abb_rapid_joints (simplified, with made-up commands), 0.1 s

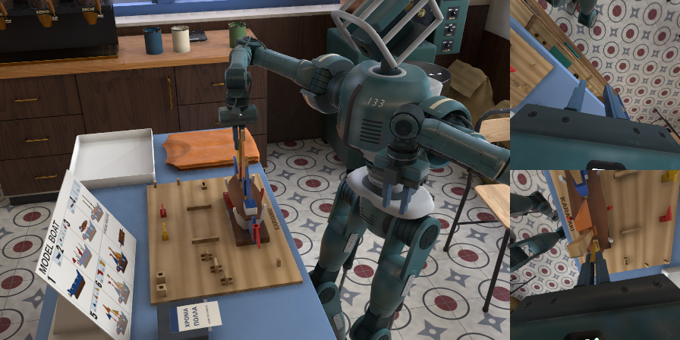R joints 114 70 -105 127 -78 86 -13, 355 -257 1090, 3 9 -100, 94 -35 0, 5. L joints 114 82 -85 137 -66 107 -106, 270 300 1153, -1 0 -100, -26 96 0, 32. Torso joints 465. Base. Camera 1048 955 1809, -45 -74 -50, -85 53 -1
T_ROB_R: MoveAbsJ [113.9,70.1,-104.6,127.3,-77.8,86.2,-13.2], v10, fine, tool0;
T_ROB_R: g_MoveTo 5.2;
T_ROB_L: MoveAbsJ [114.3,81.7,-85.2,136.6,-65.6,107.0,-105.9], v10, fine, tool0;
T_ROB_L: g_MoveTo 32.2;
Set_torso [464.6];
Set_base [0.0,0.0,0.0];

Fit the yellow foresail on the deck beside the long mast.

T_ROB_R: MoveAbsJ [112.7,70.0,-105.1,127.6,-78.8,85.0,-12.9], v80, fine, tool0;
T_ROB_R: g_MoveTo 0.4;
T_ROB_L: MoveAbsJ [114.2,81.8,-85.3,136.6,-65.6,106.9,-106.0], v10, fine, tool0;
Set_base [0.0,-0.1,0.0];
